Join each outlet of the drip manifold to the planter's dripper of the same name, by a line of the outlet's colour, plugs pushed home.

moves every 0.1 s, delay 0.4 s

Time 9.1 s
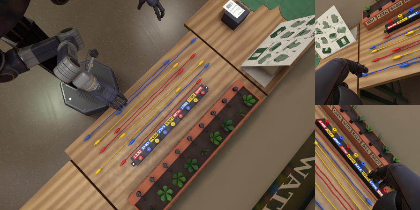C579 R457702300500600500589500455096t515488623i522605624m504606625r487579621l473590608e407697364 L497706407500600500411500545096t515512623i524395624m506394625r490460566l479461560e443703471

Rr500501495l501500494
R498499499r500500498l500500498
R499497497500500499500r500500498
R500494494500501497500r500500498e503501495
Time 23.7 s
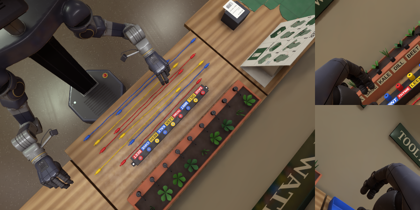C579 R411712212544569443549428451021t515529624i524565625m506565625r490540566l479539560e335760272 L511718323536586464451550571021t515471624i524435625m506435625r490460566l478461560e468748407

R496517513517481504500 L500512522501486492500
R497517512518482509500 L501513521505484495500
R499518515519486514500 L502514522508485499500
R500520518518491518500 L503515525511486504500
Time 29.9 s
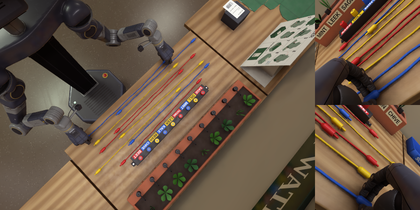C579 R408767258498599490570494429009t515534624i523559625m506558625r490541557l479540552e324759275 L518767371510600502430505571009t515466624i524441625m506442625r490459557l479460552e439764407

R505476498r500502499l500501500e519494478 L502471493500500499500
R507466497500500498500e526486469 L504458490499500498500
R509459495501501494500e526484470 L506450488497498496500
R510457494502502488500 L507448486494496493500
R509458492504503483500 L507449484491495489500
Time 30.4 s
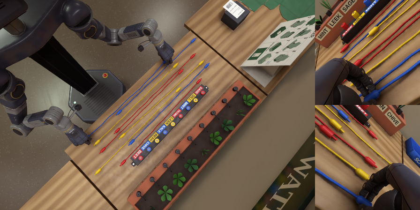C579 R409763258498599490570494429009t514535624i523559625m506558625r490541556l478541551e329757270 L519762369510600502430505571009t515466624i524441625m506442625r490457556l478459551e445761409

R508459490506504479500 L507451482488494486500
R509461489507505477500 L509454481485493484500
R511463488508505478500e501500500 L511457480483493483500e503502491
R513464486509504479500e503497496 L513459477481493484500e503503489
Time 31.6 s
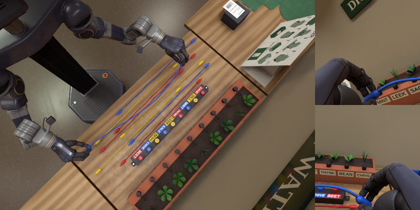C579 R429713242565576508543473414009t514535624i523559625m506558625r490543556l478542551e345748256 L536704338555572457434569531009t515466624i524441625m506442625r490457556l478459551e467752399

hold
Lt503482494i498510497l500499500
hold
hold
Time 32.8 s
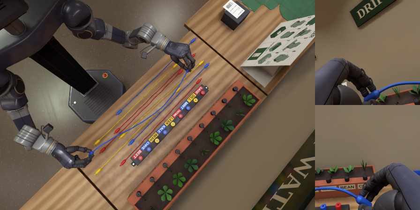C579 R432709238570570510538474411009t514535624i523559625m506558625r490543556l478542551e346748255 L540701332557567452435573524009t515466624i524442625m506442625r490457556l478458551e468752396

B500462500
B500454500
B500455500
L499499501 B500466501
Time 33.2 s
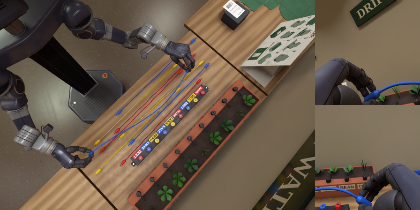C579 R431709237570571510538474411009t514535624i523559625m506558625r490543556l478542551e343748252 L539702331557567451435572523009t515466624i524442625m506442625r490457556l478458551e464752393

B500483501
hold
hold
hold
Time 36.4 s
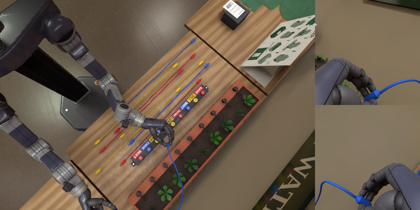C579 R463706185596518479480497402009t515534624i524559625m507558625r490543556l478542551e363745247 L511712246549523416414524456009t515466624i524442625m506442625r490457556l478458551e432756332

R513538504 L483549502
R506533502 L490540501
R501523501 L495529501499500500500
R499511501 L498515501
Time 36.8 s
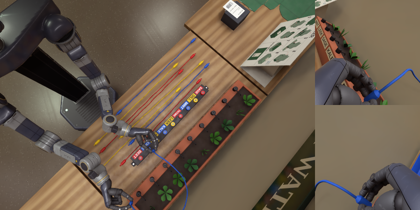C579 R477721189595512472472498404009t515534624i524559625m507558625r490543556l478542551e369747255 L497732243551511415414504449009t515466624i524442625m506442625r490457556l478458551e422763338

L499503501
hold
hold
hold
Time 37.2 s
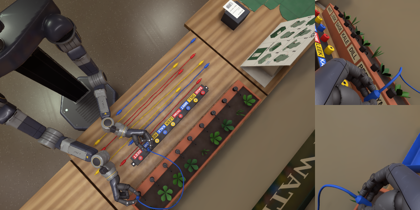C579 R480734189595511471471499404009t515534624i524559625m507558625r490543556l478542551e369748257 L493748243552510415414502448009t515466624i524442625m506442625r490457556l478458551e419765343

hold
R499498500 L500498501
R499497501
R499498501 Lt502481493
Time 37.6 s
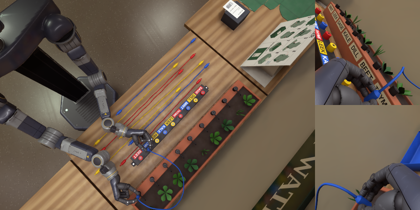C579 R480734190595511471471499404009t515534624i524559625m507558625r490543556l478542551e369748257 L493748243552510415414502448009t515466624i524442625m506442625r490457556l478458551e419765343

hold
hold
hold
hold
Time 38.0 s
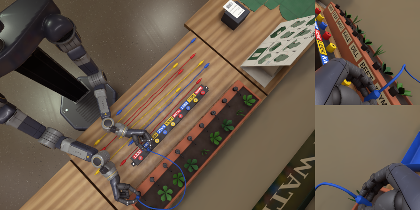C579 R480733190595511471471499404009t515534624i524559625m507558625r490543556l478542551e369748257 L493748243552510415414502448009t515466624i524442625m506442625r490457556l478458551e419765342

R499502501 L500502501
R498504501 L501504501
R498505501 L500505501
R499503501 L499504501
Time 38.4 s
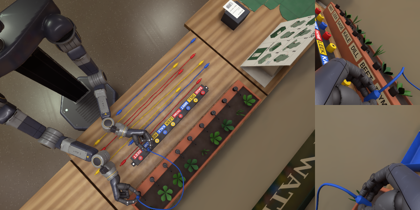C579 R480733190595511471471499404009t515534624i524559625m507558625r490543556l478542551e369748257 L493748243552510415414502448009t515466624i524442625m506442625r490457556l478458551e419765342

R499503501 L499503501
R499502501 L499503501
R499502501 L500503501
R499502501 L500502501
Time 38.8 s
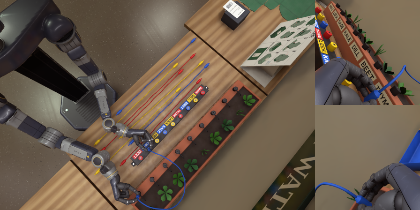C579 R479736190595511471471499404009t515534624i524559625m507558625r490543556l478542551e369749258 L493750243552510415414502448009t515466624i524442625m506442625r490457556l478458551e419765343

L499502501
hold
hold
L500501500
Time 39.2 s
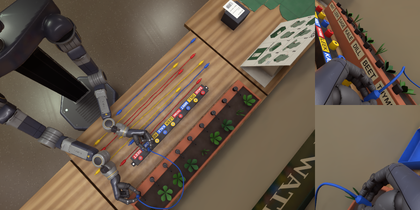C579 R479737190595511471471499404009t515534624i524559625m507558625r490543556l478542551e368749258 L493751243552510415414502448009t515466624i524441625m506442625r490457556l478458551e419765343

hold
hold
hold
R499502501t502523491i498489496m498488494 L498502501501500500500t502478492i498512495m500509496
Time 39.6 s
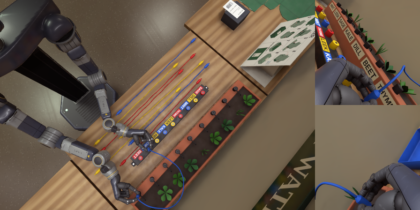C579 R479737190595511471471499404009t515535624i524559625m507558625r490543556l478542551e368749258 L493751243552510415414502448009t515466624i524441625m506442625r490457556l478458551e419765343

R499504501499500500500t503529487i498486494m498485492 L498503501t503471487i497516493m499513493
R499506501t503530487i498485494m498484492 L498505501501500499500t503470487
R499507501499500501500i497485494 L499508501t503470487i496517493m499514493
R500509500499500501500t503530486m501486492 L499510501501500499500
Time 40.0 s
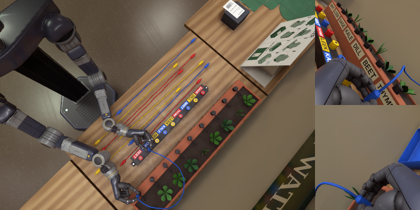C579 R479737190595511471471499404009t515535624i524559625m507558625r490543556l478542551e368749258 L493751243552510415414503448009t515466624i524441625m506442625r490457556l478458551e419765343

R501510501498500501500m502488494 L500510500502500498500
R501512501498500501500t501530486i497484493 L500513500
R501513501499500501500t499529487m499486493 L499514500502500499500
R501513500500500502500 L499513499t498471487i497519492
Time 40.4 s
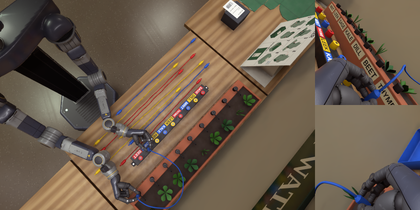C579 R479738190595510471471497404007t516535624i524559625m503556624r490543556l478542551e368749258 L493753243552509415415504448008t516465624i524441625m506443625r490457556l478458551e419765344

hold
Rt497528487 Lt495472487
hold
hold
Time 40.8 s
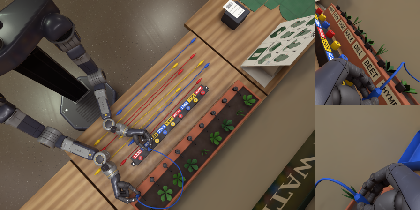C579 R479739190595509470471493405007t519536624i525560625m505557624r490543556l478542551e368749258 L493754244553508415415508448007t520464624i523440626m506444625r490457556l478458551e419765344

hold
Rt495528487i496482493m501487493 Lt494472487m499512494
hold
Lt493472487i496518492
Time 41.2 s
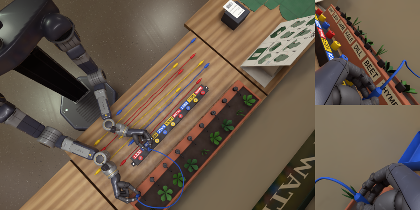C579 R479740190595509470471493405007t519537624i525560625m505557624r490543556l478542551e368749258 L493754244553508415415508448007t520464624i524441626m507444624r490457556l478458551e419765344

hold
hold
Rt494528487i496483493m498486493 Lt492472487
hold
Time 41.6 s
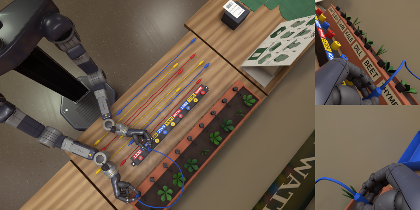C579 R479740190595509470471493405007t519536624i525560625m507557624r490543556l478542551e368749258 L493754244553508415415508448007t520464624i524441626m507444625r490457556l478458551e419765344

Rt496522491i497486495m498488495 Lt496478491i498515494m499510496
R500506500t498509497i500495498m499495498 L500506499t497491497i500506498m499504498
R499501500t500499500i501501500m500501500 L500501501502500502500t500501500i500499500m500499500
R500497500501499505500t500498500i500502500m501502500 L500497500505500504500t500502500i499498500m500498500
R500493499502498510500t500497500i500503500m501503500e501496494 L500493499508500506500t500503500i499497500m500497500
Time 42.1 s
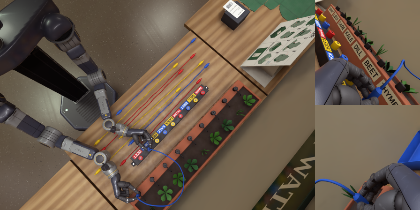C579 R479740190595509470471493405007t518537624i524559625m508558625r490543556l478542551e368749258 L493754244553508415415508448007t519464624i523441625m507443625r490457556l478458551e419765344

R500488499504497516500t500496500i500504500m500504500e504490489 L500489498513500509500t499504500i499496500m500496500
R501486499506496521500t498495500i500503500m499504500r500499502l500500502e509482485 L501485498518500513500t498505500i500496500m500494500r500501502l500500502
R502486500506495525500t497496500i499501500m499503500r500498506l501498505 L500485497521500516500t496504500i501499500r500502506l501502505
R503488499507494527500t497498500m499502500r500499505l501497505 L500487496523501516500t496502500r500501504l501503505
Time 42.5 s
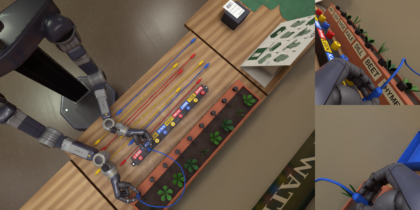C579 R479739190594518472473493404012t519534624i525562626m508560625r490543556l478542551e368749257 L493754244552517416415507448012t520467624i523438626m507441625r490457556l478458551e418765343

R504491499507493528500r500499503l501498505 L501490496523501516500t497500500m499499501r500503504l501502505
R504493500507493527500r500498504l500500503 L501493497523501517500m499500500r500502504l500500503
R502495501506495522500l500500503 L501495498519501514500l500500502
R500496502504497516500t499501500i500498500m500499500r500500504 L500497500513500509500t500498500i500502500m500502500r500499504l501500502
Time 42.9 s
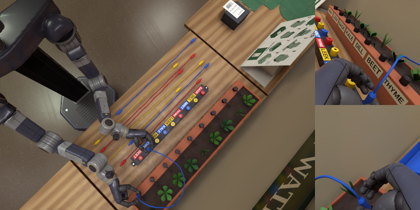C579 R480735189583553482482495402020t516529624i524564626m507564625r490541560l478540555e373739250 L493749243544552427413504450021t516471624i523436626m507436625r490459560l478460555e423759332

R499498501502498509500t499505500i500495500m500496500 L499498501507500505500t500495500i500506500m500505500
Ri500495500
Rt500504500i500494500m500496500r500500501 Lt500495500i500506500m500505500
Rt500504500i500494500m500496500 Lt500496500i500506500m500499500
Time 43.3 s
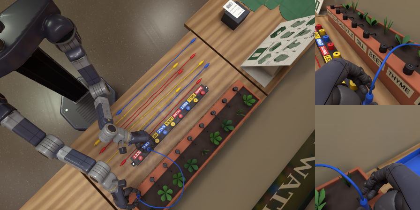C579 R481734189562578494490500400020t515529624i524564625m507564625r490539564l478539559e382723247 L493748242530578446413500452020t515471624i523436626m506436625r490461564l478461558e428749319

Rt500504500i500494499m500496500 Lt500496500i500506500
Rt500504500i500500499m500496500 Lt500498499i500503499m500502499
Rt500499500m500495500 Lt501483493i498509495m499510496r500500498l500500499
Rt501512496i498493498m499495498r500500499 Lt504469485i496516492m499517492r500500497l500500497
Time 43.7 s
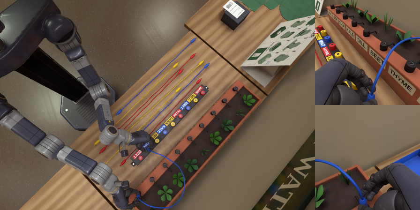C579 R480734189560580495491500400009t515534624i524558626m507559625r490540566l478539559e383721247 L493748242529580447412500452009t515465625i524443626m506440626r490460566l479461559e428748318

Rt503527488i497485495m498488493r500500497l501500498 L500500501t505462479i495520490m499519490
Rt503529488i497485495m498488493 Lt504470485i496516493m499516492r500500497
R499502501t503524490i497488495m499490494r500500497l501501497 L500502501t504470485m500517492r500500497l501499498
R500505500t502516494i497490496m501494497r500500497 L500506500t506467482i496516492m501519490l501499498
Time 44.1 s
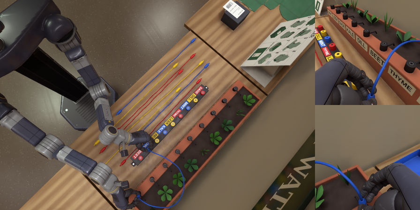C579 R480734189560580495491500400007t515535625i524557625m507557626r490540566l478539559e383721247 L493748242529580447412500452004t515463623i524445625m506441625r490460565l479460558e428748318

R501508500t501507498i497491497m501500501r500500497l500500498 L500509500t507463478i496520490m500522488r500500497l500499498
R502511500t501501500i498493498m501504502r500501498l500500499 L500512499t508461476i497521489m496523487l500500498
R502514502r500501500 L499515497t509463479i499519491m495520490r500499497l500500498
R502516503m500502502l500500501 L498517497t507468483i497514493m497519491l500500498
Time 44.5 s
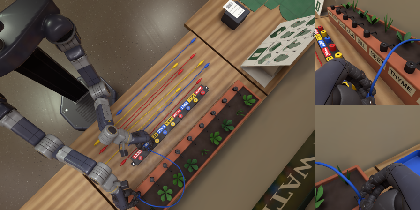C579 R480734190560579495491500400000t515543622i525557626m505550621r490540562l479540556e383721247 L493747242530579446412500452002t513461623i521447625m508441625r490460561l479460555e428748318

R502518503m500502502r500500501 L498519498t507469485i497513494l500499498
R500520502r500500501 L497521500t508468484i497514493r499499499l500499499
R499521500 L498521502
R499522498 L500519503
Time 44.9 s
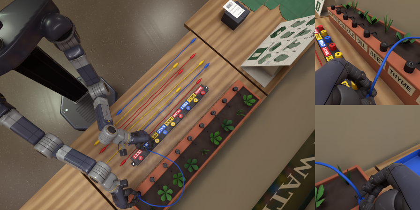C579 R480734190561579494491499400000t516542622i525558626m506552622r490541561l479540555e383722247 L493748242531578446412501452001t512460623i522449624m506440625r490459558l479459553e428748319

R501521497 L504517502t502476487i493511495m503519491r500499500
R503521496 L506517500t501481491i493509496m503516493l500501501
R505520498 L506517498t500486494i493507497m503513494r500500501
R506520499 L505518496t499488495i494507498m500514494r500501502l501501502
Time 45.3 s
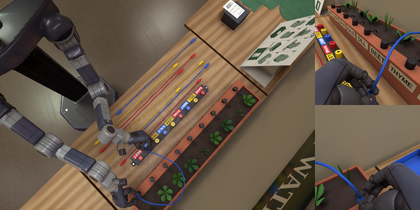C579 R479735190562578494492499400000t518542623i525559627m506553624r490541562l479540556e382724247 L492750242531578445412501452000t517457622i528449624m502440626r490458557l478458552e427750320

R505520500 L503518498t501486495i496508497m500515494
R504520501 L502518500t502485494i496510496m500516493r500500502
R503521501 Lt502483493
R503520500
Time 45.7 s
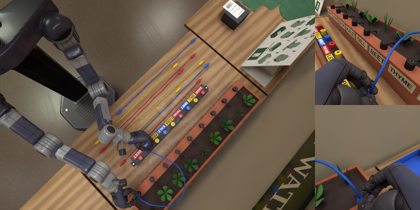C579 R479735190562578494492499400000t518541623i525559627m506553624r490541562l479540556e382723247 L492749242531578446412501452000t516458622i525447625m506438627r490458558l478459553e427749319

Lt502482492i495512495m499517492
L502518500t502481491m499518492
Lt503480491i495513495r500500499
Lt503479490m500519491
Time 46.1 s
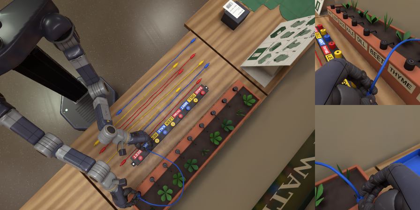C579 R479735190562578494492499400000t518542623i525559627m506554624r490541562l479540556e382724247 L492749242531578445412501452001t516458623i526447625m506438627r490458560l479460554e427749319

Lt503478490i496514494
Lt504477489m500520491
Lt504476488i495515493m500520490l500500499
hold
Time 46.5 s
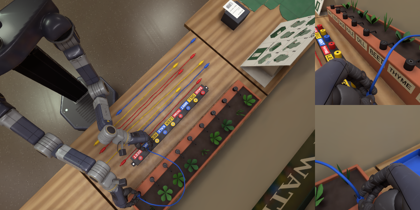C579 R479735190562578494492499400000t518542623i525559627m506553624r490541562l479540556e382724247 L492749242531578445412501452000t515458622i525447626m505438627r490458559l479460554e427749319

Lt503474487i494515493m498521490r500500499
R504519499 Lt504473486i495516492m497522489
R504517498
R504518498 L501520502t505478490i498514494m505518492l500499500
